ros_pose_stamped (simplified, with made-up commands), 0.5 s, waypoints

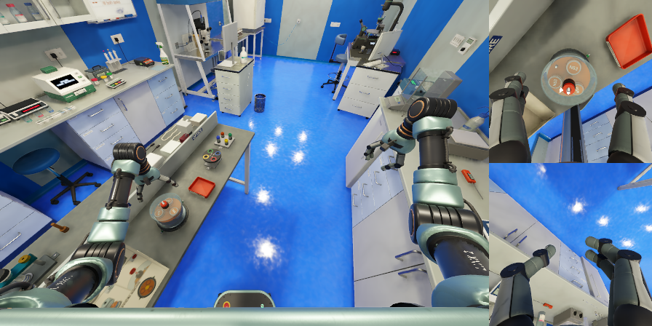R 564 -527 332, 8 -2 -100, 88 46 7, 45, tips 0 -31 146, 12 30 147, -12 31 147. L 518 378 192, 0 0 -100, 44 -90 0, 126, tips 0 75 146, 12 -74 147, -12 -74 147. Base. Head 0 48. Camera 130 -1 808, 67 0 -74, 0 -100 0
right_pose: {position: {x: 0.5636, y: -0.5273, z: 0.3324}, orientation: {x: 0.518, y: 0.854, z: 0.014, w: 0.041}}
right_gripper: {position: 0.0449}
right_thumb: {thumb_x: 0.0000, thumb_y: -0.0314, thumb_z: 0.1456}
right_index: {index_x: 0.0115, index_y: 0.0302, index_z: 0.1466}
right_middle: {middle_x: -0.0115, middle_y: 0.0308, middle_z: 0.1469}
left_pose: {position: {x: 0.5184, y: 0.3782, z: 0.1923}, orientation: {x: 0.974, y: 0.227, z: 0.001, w: 0.002}}
left_gripper: {position: 0.1261}
left_thumb: {thumb_x: 0.0000, thumb_y: 0.0751, thumb_z: 0.1456}
left_index: {index_x: 0.0115, index_y: -0.0744, index_z: 0.1469}
left_middle: {middle_x: -0.0115, middle_y: -0.0743, middle_z: 0.1468}
base: {forward: 0.0000, left: 0.0000, turn_left: 0.000}
head: {pan: -0.001, tilt: 0.839}

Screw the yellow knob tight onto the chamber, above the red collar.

right_pose: {position: {x: 0.5641, y: -0.5273, z: 0.3325}, orientation: {x: 0.518, y: 0.854, z: 0.013, w: 0.040}}
right_gripper: {position: 0.0451}
right_thumb: {thumb_x: 0.0000, thumb_y: -0.0307, thumb_z: 0.1456}
right_middle: {middle_x: -0.0115, middle_y: 0.0304, middle_z: 0.1469}
left_pose: {position: {x: 0.5186, y: 0.3784, z: 0.1920}, orientation: {x: 0.974, y: 0.227, z: 0.000, w: 0.001}}
left_thumb: {thumb_x: 0.0000, thumb_y: 0.0750, thumb_z: 0.1456}
left_index: {index_x: 0.0115, index_y: -0.0742, index_z: 0.1470}
left_middle: {middle_x: -0.0115, middle_y: -0.0735, middle_z: 0.1464}
base: {forward: 0.1016, left: -0.0006, turn_left: 0.070}
head: {pan: 0.002, tilt: 0.839}
